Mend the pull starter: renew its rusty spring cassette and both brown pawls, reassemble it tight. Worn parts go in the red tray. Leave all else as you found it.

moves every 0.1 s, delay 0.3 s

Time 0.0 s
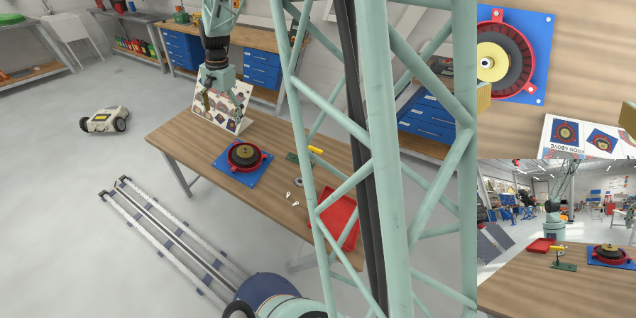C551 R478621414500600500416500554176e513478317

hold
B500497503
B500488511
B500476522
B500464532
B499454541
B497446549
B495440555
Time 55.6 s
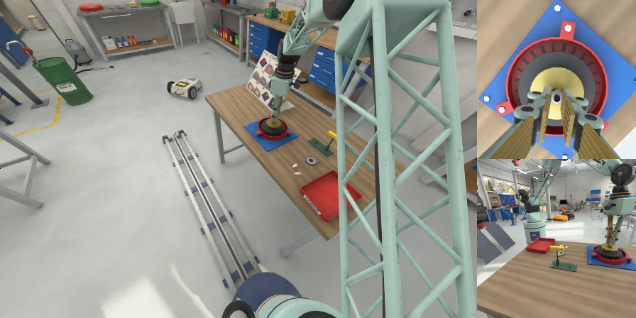C551 R552643447500600500449500414016e552500344

R500500500500541500500
R500500500500541500500
R500500500500541500500
R500500500500541500500
R500500500500541500500
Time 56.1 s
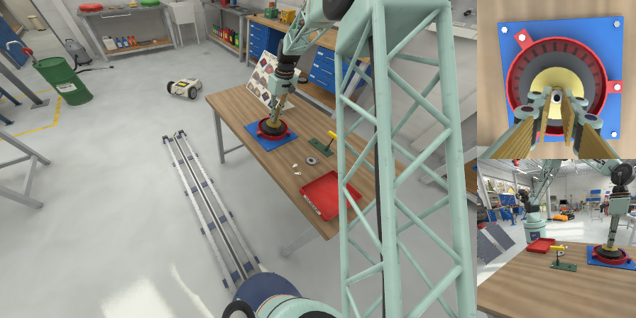C551 R552643447500600500404500471016e552500344

R500500500500541500500
R500500500500542500500
R500500500500542500500
R500500500500542500500
R500500500500543500500
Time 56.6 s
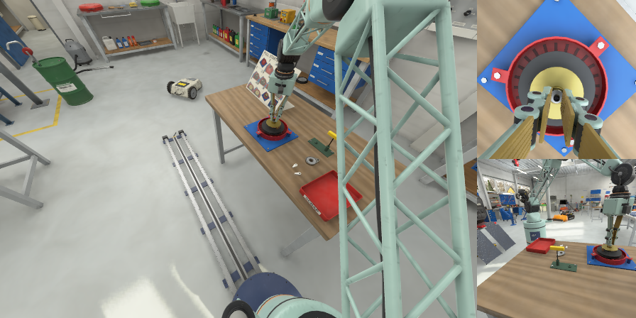C551 R552643447500600500411500545016e552500344

R500500500500543500500
R500500500500543500500
R500500500500543500500
R500500500500543500500
R500500500500542500500
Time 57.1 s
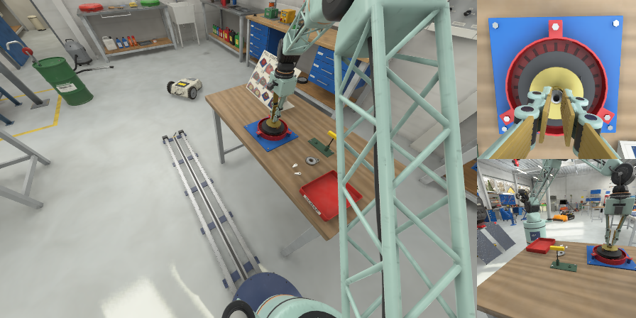C551 R552644447500600500468500595016e552500344

R500499500500542500500
R500500500500543500500
R500500500500543500500
R500500500500540500500
R500500500501525500500
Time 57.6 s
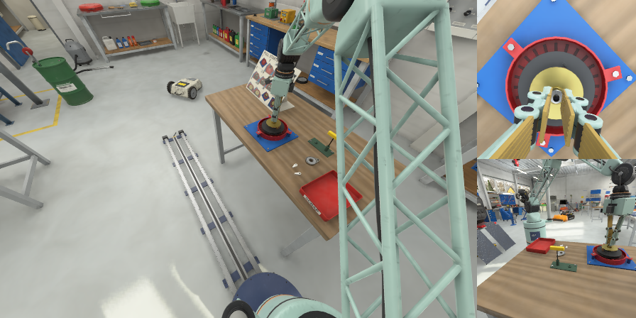C551 R552643447500600499544500590016e552500344

hold
R499500500500501500500
hold
hold
R500500500500482500484
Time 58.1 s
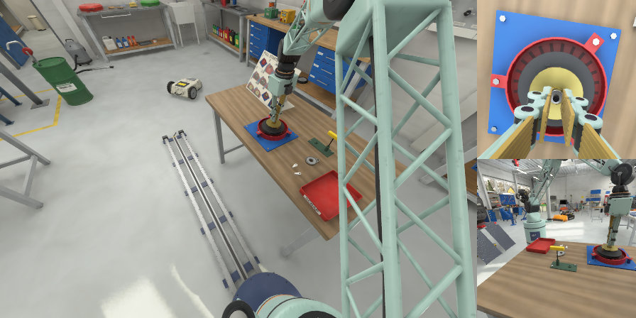C551 R552643447500600500584500554016e552500344

R500501500500465500500
R500501500500457500500
R500500500500457500500
R501500500500457500500
R501500500500457500500
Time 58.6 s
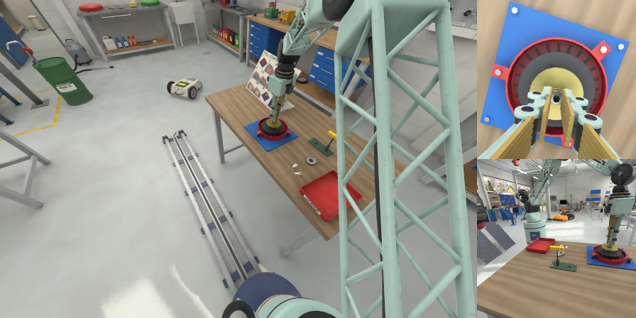C551 R552644447500600500569500572012e552500344

R500500500500457500500
R500500500500457500500
R500500500500457500500
R501500501500457500500
R501500501500457500500
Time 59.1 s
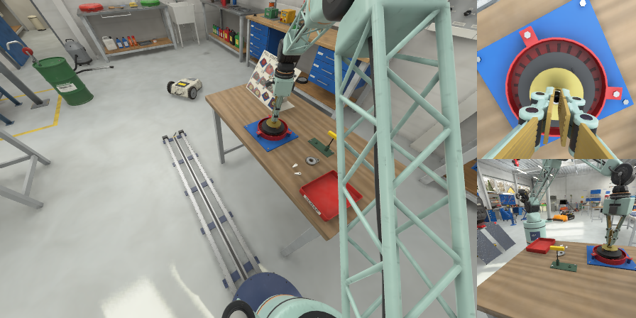C551 R552644447500600500497500600007e552500344

R501500501500458500500
R500500501501458500500
R500500501501458500500
R500500501501458500500
R500500501500459500500
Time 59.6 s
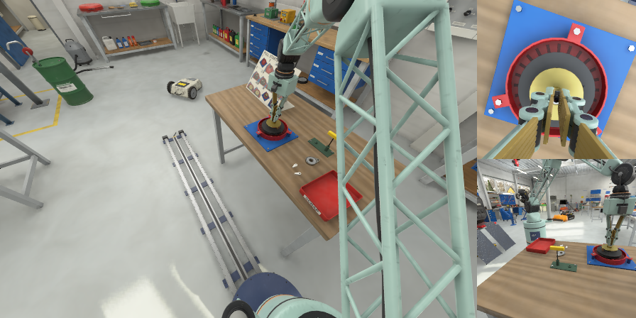C551 R552644446500600499427500568007e552501345

R500500501500459500500
R500500501500459500500
R500500501501459500500
R500500501501460500500
R500500501501460500500
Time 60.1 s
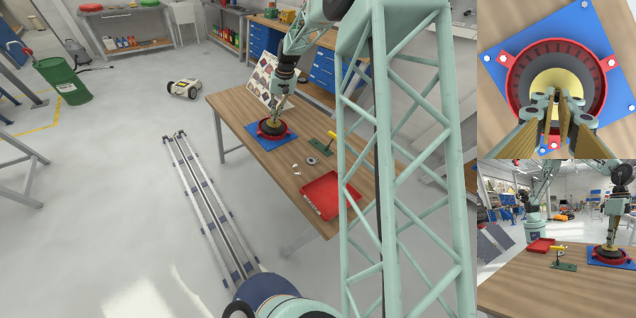C551 R552644446500600499400500499007e552500344

R499500501500459500500
R499500501500459500500
R499500501500459500500
R499500501501459500500
R499500501501459500500
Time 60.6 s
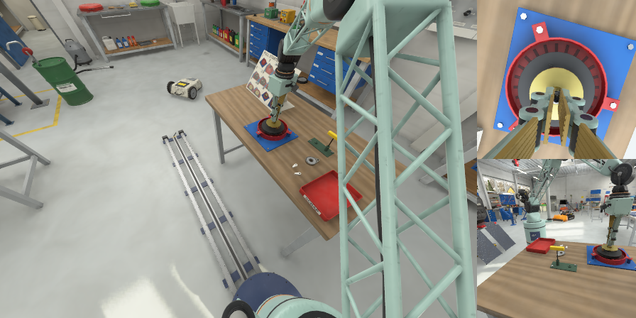C551 R552643446500600500428500431007e552500344

R499500501501459500500
R499500501500459500500
R499500501500460500500
R499500500500460500500
R499500500500459500500
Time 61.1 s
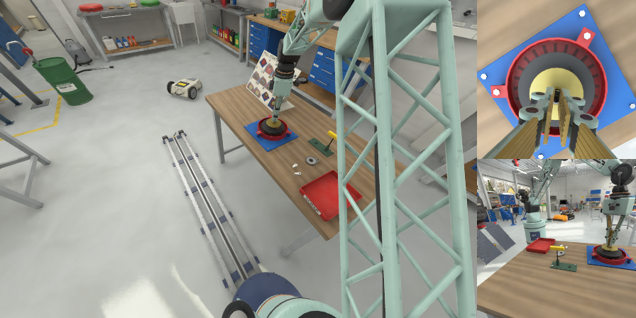C551 R552643447500600500494500400007e552500344

R499500500500459501500
R499499500500459501500
R500498500500459500500
R499498500500459500500
R499498500500460500500
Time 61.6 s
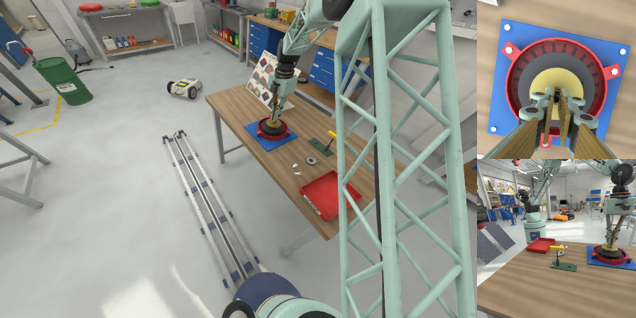C551 R552643447500600500564500423007e552500344

R500498500500473500500
R501498500500489500500
hold
hold
R500497500
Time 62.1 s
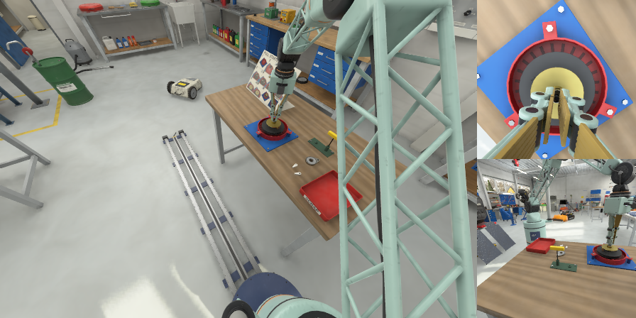C551 R551642447500600500598500480007e552500344

R501492499500502500500
R511488495500513500500
R522487491500526500500
R532492488500535501500
R536497486499538501500
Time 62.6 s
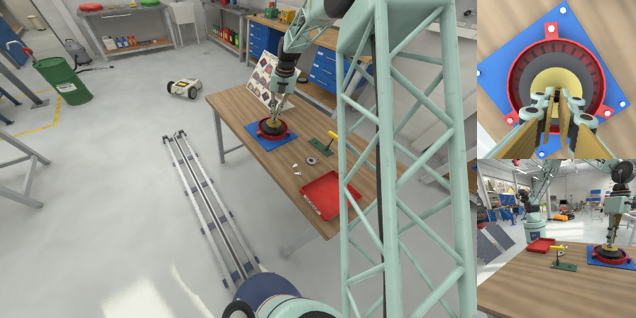C551 R552641447500600500598500481007e552499343

R539503485499539500500
R539505485499539499500
R538506485499538499500
R538508485499539499500
R538509485500539499500
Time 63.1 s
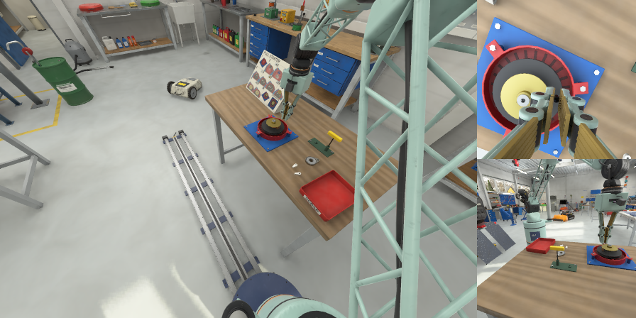C551 R568638441499600500570501429007e561494339

R538510485500539499500
R537512486499539499500
R536513486499539499500
R536515486499539499500
R535516486500538499500
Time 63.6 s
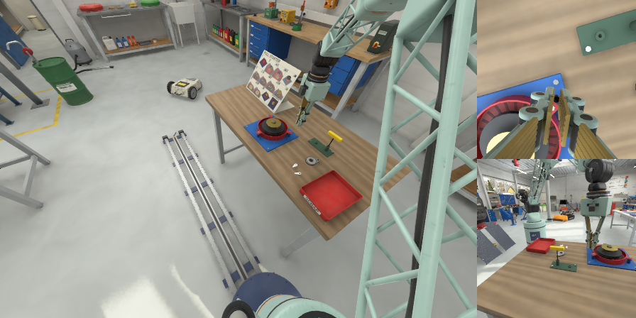C551 R588642433499600501506501400007e572492336

R534520487500539499500
R530522488500538499500
R522521492500531499500
R512518495500522499500
R505511498500512499500
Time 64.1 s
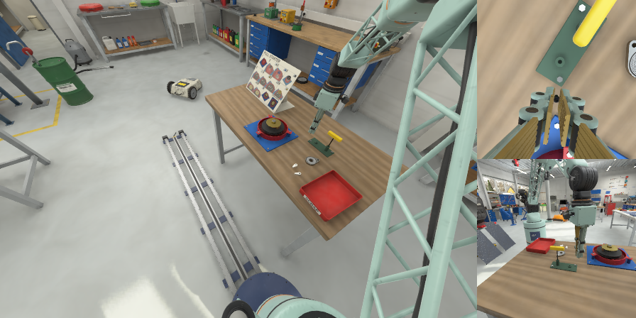C551 R606651426499600500439499421007e584494336

R501504499
hold
R500500500500500499500
hold
hold
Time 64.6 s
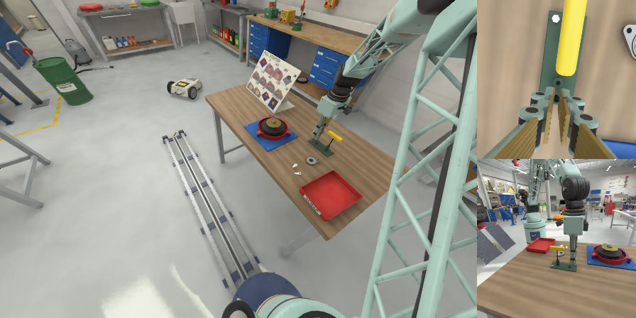C551 R613658424499600500415500447007e588497337

R503500494
R507501489
R507501489
R504503493
R501506497
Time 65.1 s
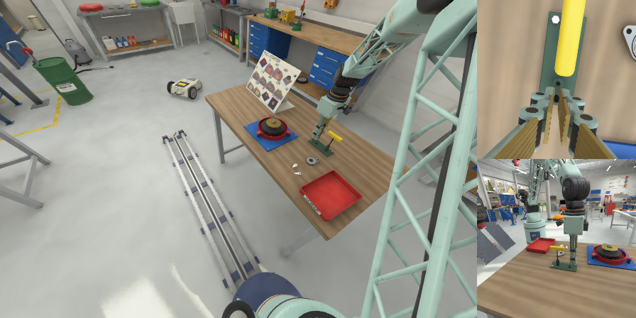C551 R614658422501600500415500447007e588496336

R501507499
R500507500
R500505500
hold
hold
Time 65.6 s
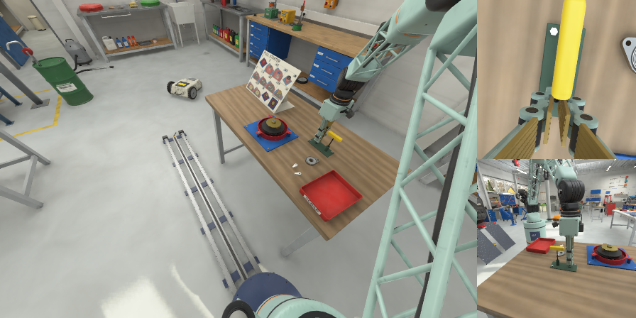C551 R615660420500600500415500447007e590497336

hold
hold
R500500500500500500510
R500500500500500500506
hold
hold
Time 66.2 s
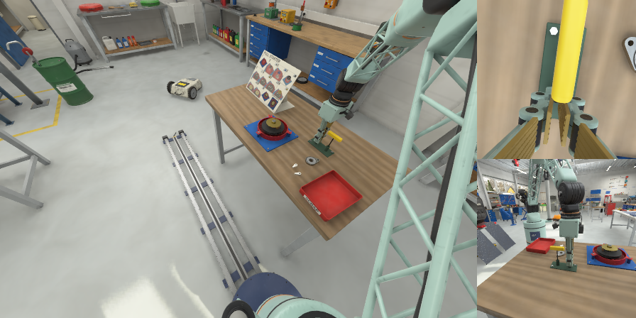C551 R615662420500600500415500447007e590497336

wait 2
R500495500
R498489501500500500530
R488479506
R476473511
R463472516
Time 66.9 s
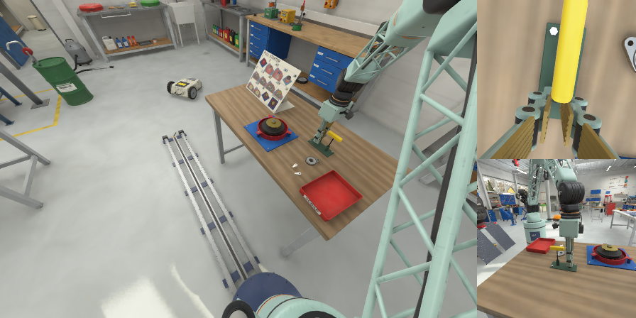C551 R615661420500600500415500447014e590497336

R456476519
R451481521
R450484522
R450487522
R449489523
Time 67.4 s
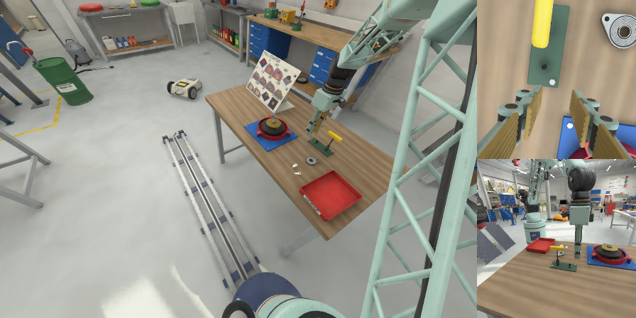C551 R599647427501600500415501447044e577491335

R449491522
R448492523
R448494523
R450497522
R461504517
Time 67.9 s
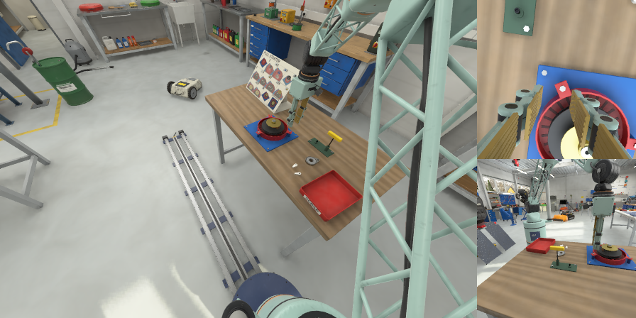C551 R575641437501600500415501447044e564493338

R473508512
R487507506
R496502502
hold
hold
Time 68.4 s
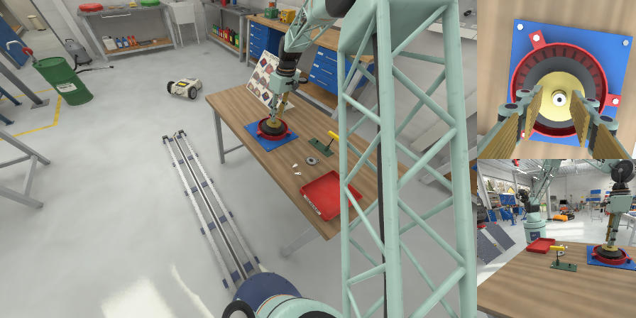C551 R553641446502600499415501447044e552499344

R501505499
R502510499
R501512499
R500509499
R500506500
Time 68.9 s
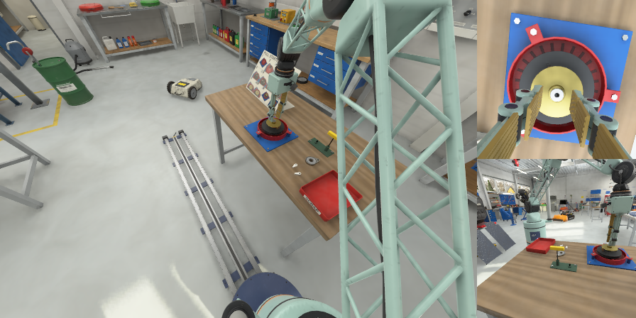C551 R552642447501600500415500447044e552500344

R500504500
R500503500
R500502500
R500501500500500500460
R500501500500500500460
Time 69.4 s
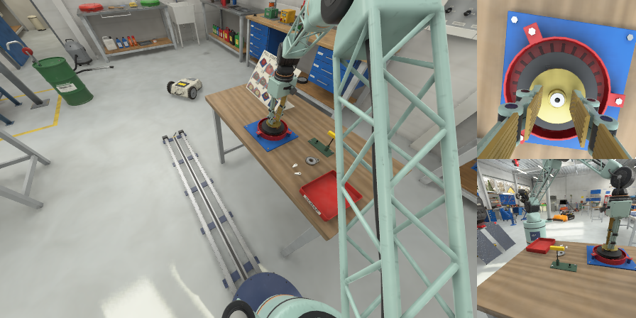C551 R552647446500600500415500447044e552502345

R500500500500500500460
R500500500500500500461
hold
hold
hold
